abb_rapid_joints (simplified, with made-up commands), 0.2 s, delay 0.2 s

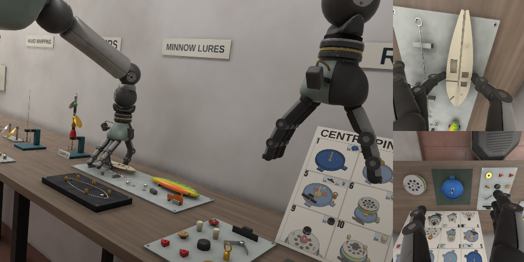R joints -16 107 3 122 -70 7 36, 375 -454 238, 0 0 -100, 0 100 0, 126, tips 0 -75 145, 23 74 147, 0 74 147, -23 74 147. L joints 78 17 -119 41 -59 16 -62, 651 265 25, -1 0 -100, 100 -4 -1, 45, tips 0 33 145, 23 -99 132, 0 -30 147, -23 -99 132. Torso joints 818. Base. Camera -149 -572 324, 83 55 -13, 56 -82 13
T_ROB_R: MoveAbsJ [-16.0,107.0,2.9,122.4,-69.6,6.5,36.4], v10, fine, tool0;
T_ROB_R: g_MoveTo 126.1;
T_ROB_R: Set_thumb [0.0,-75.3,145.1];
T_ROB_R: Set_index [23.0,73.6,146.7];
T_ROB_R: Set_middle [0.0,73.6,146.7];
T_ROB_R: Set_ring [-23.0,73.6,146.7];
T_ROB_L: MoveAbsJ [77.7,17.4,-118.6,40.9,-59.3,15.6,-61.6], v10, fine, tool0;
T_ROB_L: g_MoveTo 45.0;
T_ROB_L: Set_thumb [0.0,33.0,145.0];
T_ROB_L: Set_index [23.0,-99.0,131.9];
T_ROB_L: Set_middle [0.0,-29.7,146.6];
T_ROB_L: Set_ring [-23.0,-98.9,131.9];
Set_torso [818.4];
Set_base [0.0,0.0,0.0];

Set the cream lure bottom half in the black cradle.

T_ROB_R: MoveAbsJ [-15.9,106.9,2.8,122.4,-69.7,6.5,36.4], v10, fine, tool0;
T_ROB_L: MoveAbsJ [79.4,19.4,-117.4,45.2,-60.6,13.9,-60.4], v100, fine, tool0;
T_ROB_L: g_MoveTo 30.0;
T_ROB_L: Set_thumb [0.0,24.0,143.0];
T_ROB_L: Set_index [23.0,-88.2,139.1];
T_ROB_L: Set_middle [0.0,-17.7,143.6];
T_ROB_L: Set_ring [-23.0,-88.2,139.1];
